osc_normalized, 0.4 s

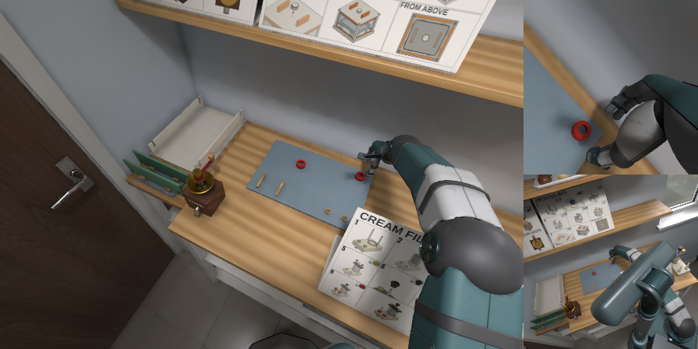R 479 613 123, -1 -1 -100, 58 81 -1, 55, tips 15 12 124, 21 81 125, 4 82 125. Base. Head 72 54. Camera -37 242 787, 18 55 -81, 95 -31 0

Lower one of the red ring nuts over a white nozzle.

[0.052, 0.113, -0.216, -0.001, -0.001, 0.007, -0.14, 0.000, 0.000, 0.000, 0.000, 0.000, 0.000, 0.000, 0.000, 0.000, 0.000, 0.000, 0.000, 0.000, 0.000]
